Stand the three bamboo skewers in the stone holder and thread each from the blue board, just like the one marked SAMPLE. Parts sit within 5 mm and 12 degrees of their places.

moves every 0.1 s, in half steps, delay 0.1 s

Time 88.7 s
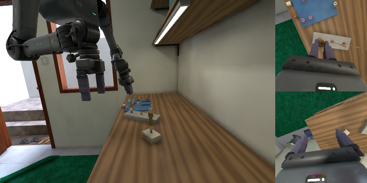C512 R459527362500600500519500598094e375477396 L483555475519593532585500448021e452477540

L500544500
L500534500
L500522500
L500512500
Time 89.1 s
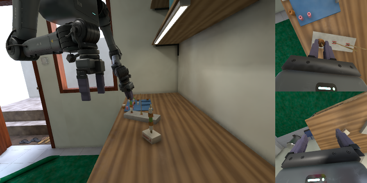C512 R459527362500600500519500598094e375477396 L483563475519593532585500448021e450479538

L500508500
hold
hold
hold
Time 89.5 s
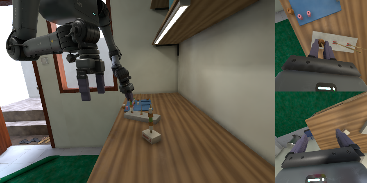C512 R459527362500600500519500598094e375477396 L483565475519593532585500448021e450479537

L500500500501500499515
hold
L500500500
hold
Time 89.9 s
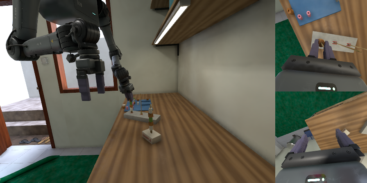C512 R459527362500600500519500598094e375477396 L483565475520592532585500448021e451479537

hold
hold
hold
hold
L494478492
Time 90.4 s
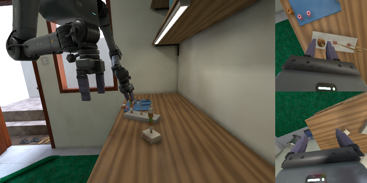C512 R459527362500600500519500598094e375477396 L483565475520592532585500448036e451479537

L490452484500500500497
L503430492
L518416507e514486525
L538428535e500482537
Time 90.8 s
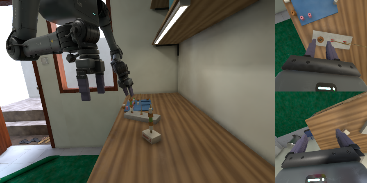C512 R459527362500600500519500598094e375478396 L483550474520593532585500448033e454476541

L557454559e482482541
L564500566500498500500e465492527
L564540563
L561562561
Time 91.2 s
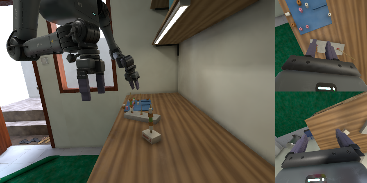C512 R459527362500600500519500598094e375478396 L497549487519593532586500448033e446475546

L557570559
L557574559
L555576558
L555576558
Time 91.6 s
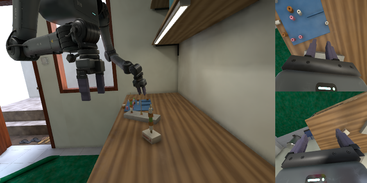C512 R459527362500600500519500598094e375478396 L509565500519593532586500449033e439479540

L555574558
L554570554
L548564548
L537548537
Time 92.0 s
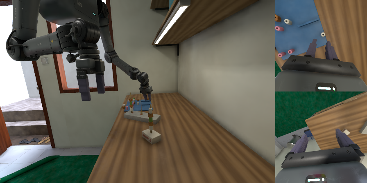C512 R459527362500600500519500598094e375478396 L521580512519593532586500448033e444482533

L523530525e517506480
L511516511
hold
hold
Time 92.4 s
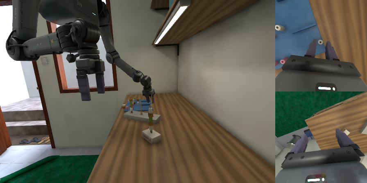C512 R459527362500600500519500598094e375478396 L524585515520593532586500448033e446482530

hold
hold
L499514501
L499528504
L500534503
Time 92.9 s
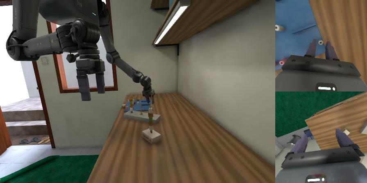C512 R459527362500600500519500598094e375478396 L524588516520593532586500448033e447483529

L500532500
L500528500
L500522500
L500512500
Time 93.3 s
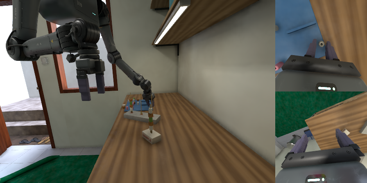C512 R459527362500600500519500598094e375478396 L524594516520593532586500448033e451483525

hold
hold
L500500500500502500483
L500500500
hold
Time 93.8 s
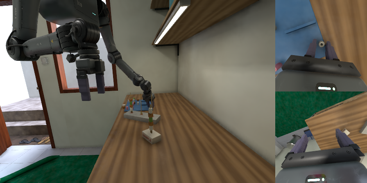C512 R459527362500600500519500598094e375478396 L524595516520593532585500448033e451483525

hold
hold
hold
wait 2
L499478499
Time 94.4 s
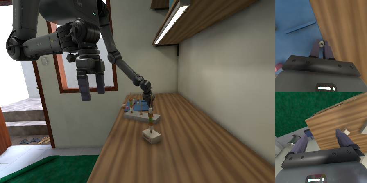C512 R459527362500600500519500598094e375478396 L524595516520593532585500448017e451483525

L494454494
L486436486
L476424476
L467420465
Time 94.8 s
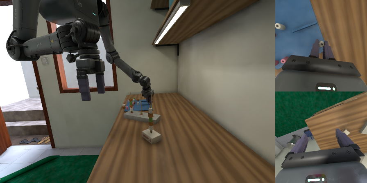C512 R459527362500600500519500598094e375478396 L521581513520593532585499448017e443482533

L462420462
L462418459
L460418458
L460420458
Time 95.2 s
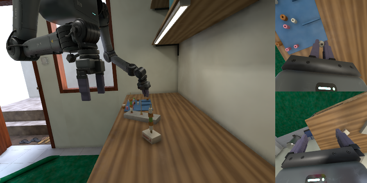C512 R459527362500600500519500598094e375478396 L513563504520593532585499447017e438478542

L459420459
L459420456
L456426453
L446446444
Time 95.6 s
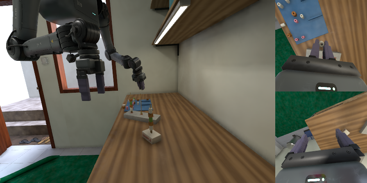C512 R459527362500600500519500598094e375478396 L503545494520593532585499447017e441474549

L438466435
L433484431e548502486
L433496428e545510472
L438506432e534514463
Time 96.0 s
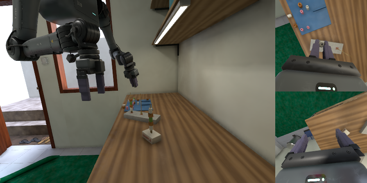C512 R459527362500600500519500598094e375478396 L489541480520592532585499448017e452474547

L443514441e523516460
L459518459
L476520476
L489514489
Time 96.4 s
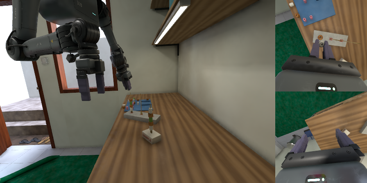C512 R459527362500600500519500598094e375478396 L480544470520592532585499448017e455477540

hold
hold
hold
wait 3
L504500507
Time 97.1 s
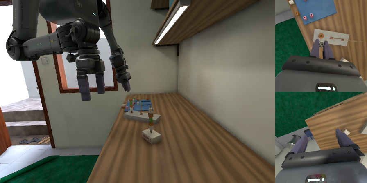C512 R459527362500600500519500598094e375478396 L479545470520593532585500448017e455477540

L510500516
L513502521
L513506521
L511506517
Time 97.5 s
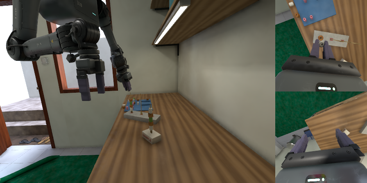C512 R459527362500600500519500598094e375478396 L481545473520593532585500448017e454476543

L507506513
L503510506500498500500
L501516501
L501520499
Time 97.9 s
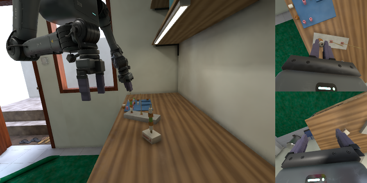C512 R459527362500600500519500598094e375478396 L483547475520593532586500448017e452476543

L500526500
L499536499
L499544499
L500538500
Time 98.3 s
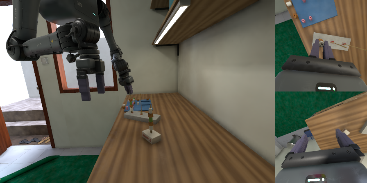C512 R459527362500600500519500598094e375478396 L483554475520593532586500448017e451477541

L500526500
L500514500
L500508500
hold
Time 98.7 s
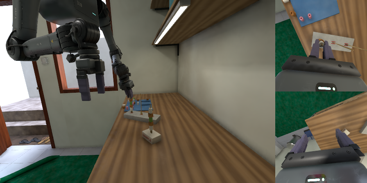C512 R459527362500600500519500598094e375478396 L483560475520593532586500448017e451478540

hold
L500500500
hold
hold
L500500500500500500512
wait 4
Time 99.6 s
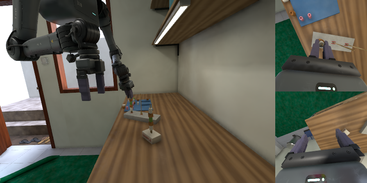C512 R459527362500600500519500598094e375478396 L483560475520593532586500448026e451478540

hold
hold
hold
L491484489500500500504
L484464482500502500500
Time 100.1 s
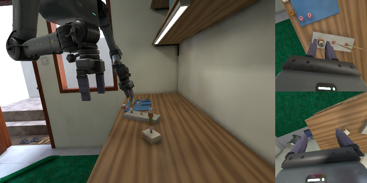C512 R459527362500600500519500598094e375478396 L482559474520593532586500448029e451478540

L490444501500506500500
L499434533500508500500
L509444562501510501500
L516464581501514501500
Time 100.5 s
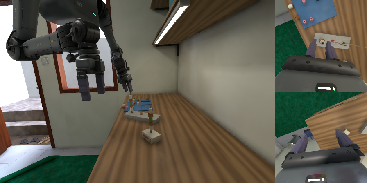C512 R459527362500600500519500598094e375478396 L481546480521593531582500443033e452473549

L519500589500514500500
L519532586500514500500
L516552581500512500500
L517560576500512500500
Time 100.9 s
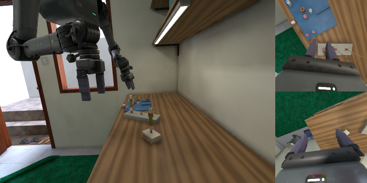C512 R459527362500600500519500598094e375478396 L485551499524593528576500435033e442465561

L519562578501512499500e462484518
L519562578500512497500
L517562576499514499500
L517560576500514500500
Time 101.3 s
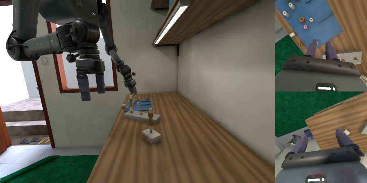C512 R459527362500600500519500598094e375478396 L489565516527593526569500428033e436461565

L516560575500512500500
L517560573500512500500
L514556571500512500500
L513550564500510500500
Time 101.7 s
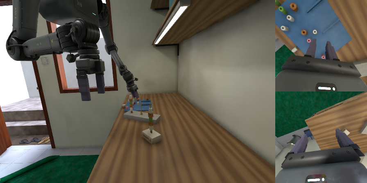C512 R459527362500600500519500598094e375478396 L493578533529593524562500422033e437460566

L509538548500506500500
L507524530500504500500
L503512514
hold
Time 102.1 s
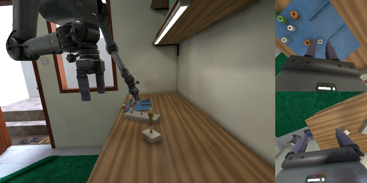C512 R459527362500600500519500598094e375478396 L494585540530593523559500419033e439461565

L500500500
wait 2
L500514503
L499528504
L499534501
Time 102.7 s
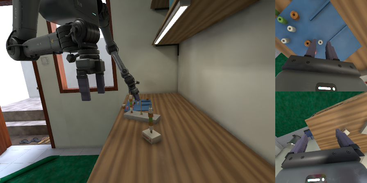C512 R459527362500600500519500598094e375478396 L494587541530593523559501419033e439463563

L500532500
L500528500
L499522499
L499512499
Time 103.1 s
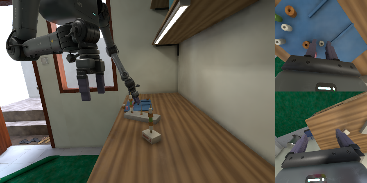C512 R459527362500600500519500598094e375478396 L494594541530593523559500420033e440467559

hold
hold
L500500500500502500483
L500500500
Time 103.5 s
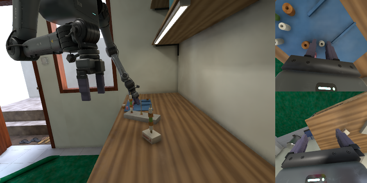C512 R459527362500600500519500598094e375478396 L494595541530593523559500419033e440467558

hold
hold
hold
hold
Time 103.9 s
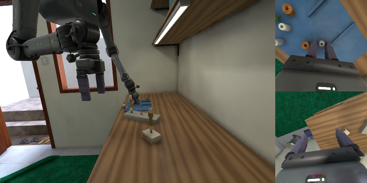C512 R459527362500600500519500598094e375478396 L494595541530593522559500419018e440467558

hold
hold
L500478497
L500454492
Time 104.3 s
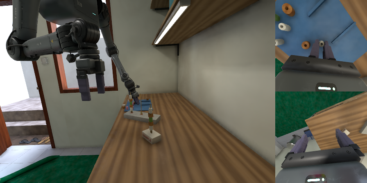C512 R459527362500600500519500598094e375478396 L494594541530593522559500419018e439466560

L503436477
L503426458e490472530
L501424442
L500424438
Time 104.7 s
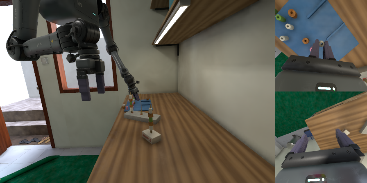C512 R459527362500600500519500598094e375478396 L494579534530593522559500419018e438459567

L503424435
L503424435
L503426432
L503426432
